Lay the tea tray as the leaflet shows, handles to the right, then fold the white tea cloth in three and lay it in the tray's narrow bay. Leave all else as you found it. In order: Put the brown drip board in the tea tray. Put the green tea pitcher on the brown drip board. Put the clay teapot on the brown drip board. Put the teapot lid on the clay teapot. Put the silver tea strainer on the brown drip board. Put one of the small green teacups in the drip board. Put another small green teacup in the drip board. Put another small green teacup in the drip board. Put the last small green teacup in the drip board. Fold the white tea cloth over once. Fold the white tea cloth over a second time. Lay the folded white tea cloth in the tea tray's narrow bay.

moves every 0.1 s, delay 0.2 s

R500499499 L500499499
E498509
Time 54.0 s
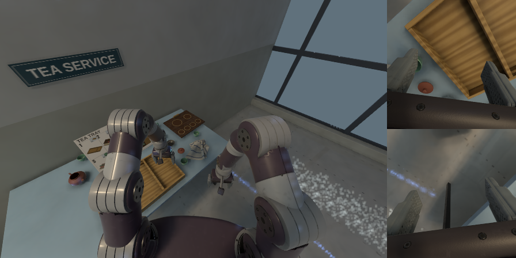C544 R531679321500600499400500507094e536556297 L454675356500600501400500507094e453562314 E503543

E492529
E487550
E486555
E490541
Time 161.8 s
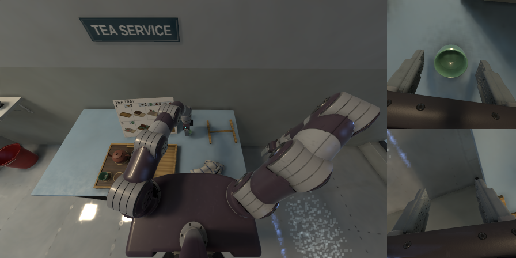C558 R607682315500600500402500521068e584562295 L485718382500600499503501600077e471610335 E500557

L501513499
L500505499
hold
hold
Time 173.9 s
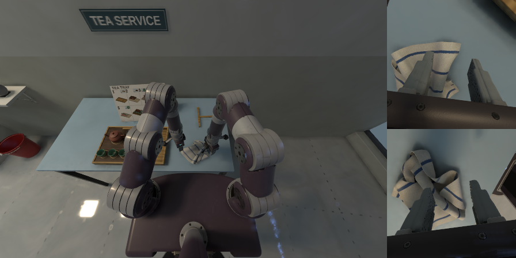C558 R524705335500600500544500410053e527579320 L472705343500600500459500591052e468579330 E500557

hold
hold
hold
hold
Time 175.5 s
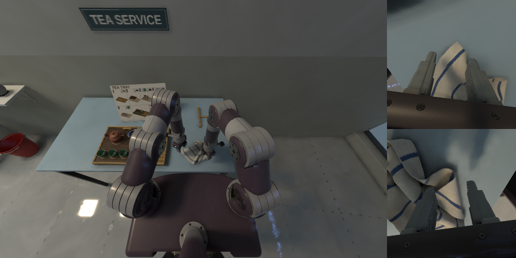C558 R521720330500600499544499410045e523593321 L475715344499600500555501584045e472589332 E500557

R500509499e499510500 L501520500500524500500e500520505
R500509499e500510500 L500520500500513499500e500521504
R500508499e500509500 L500517500
R500504499e500505500 L500509499
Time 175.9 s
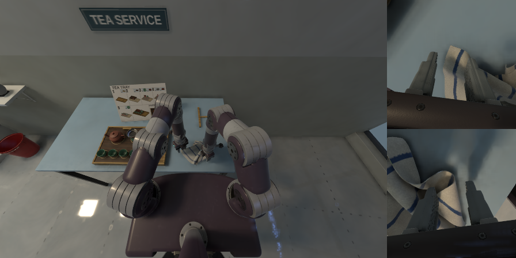C558 R520725329500600499544499410042e523598321 L475722344499600499586502550042e473596334 E500557

L500502499
hold
hold
L500499499
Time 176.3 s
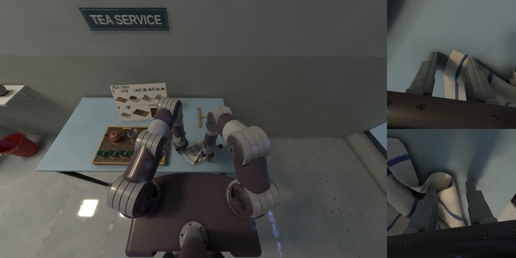C558 R520727329500600499544499410042e523601321 L475727344499600499588501547042e473601335 E500557

L500500499
L500501499
hold
hold
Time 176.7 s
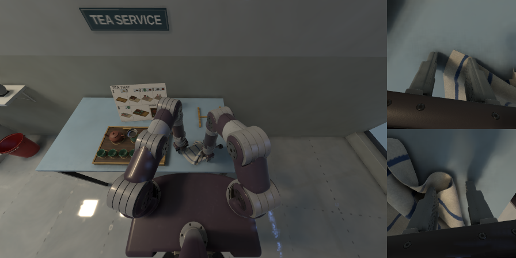C558 R520727329500600499544499410042e523601321 L475727345499600499588501547042e473601335 E500557

hold
R500499499497500499500 L499499499498500502500
R500499499495500499500 L500499499496500503500
R500499499496500499500 L501499499496500502500
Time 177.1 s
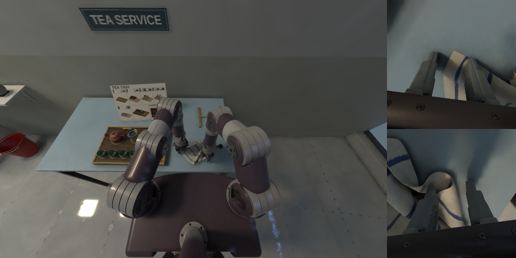C558 R520727329500600498544498410042e523601321 L475728345499600499588501547042e473601335 E500557

hold
hold
hold
hold
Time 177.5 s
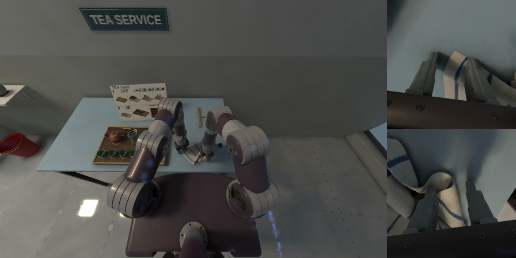C558 R520727329502600494544494410042e523601322 L475727344497600495588505547042e473602334 E500557

R500500500
R500501500 L500501499
R500501499
R500501499 L500501499
R500501499 L500502499
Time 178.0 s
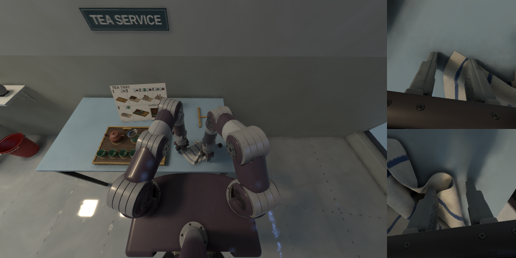C558 R520728330502600494544494410042e523601322 L475728344497600495588505547042e473602335 E500557

R500502499
L500501499
R500502500
R500502500500500500492 L500501500500500500492
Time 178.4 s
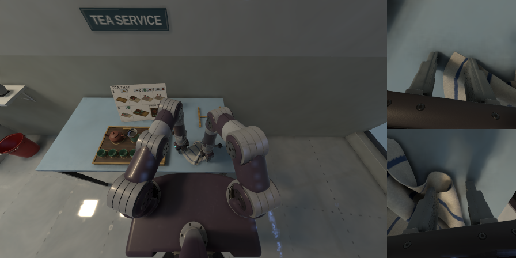C558 R520728330502600494544494410042e523602322 L476728345497600495588505547042e473602335 E500557

R500501500 L501501500
R500501500500500500491 L501501500500500500489
R499501500 L501501500
R499501500499500499490 L501500500500500500492
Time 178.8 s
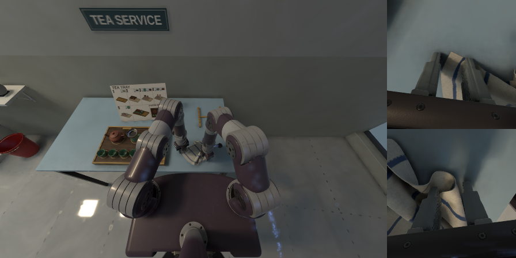C558 R520729330501600494544494410025e523602322 L476728345497600495588505547025e473602335 E500557

R499501501499500499490 L501500500
R500500500500500500493 L501501500500500501491
R500501501 L502501500
R500501501500500500495 L502500499500501500495
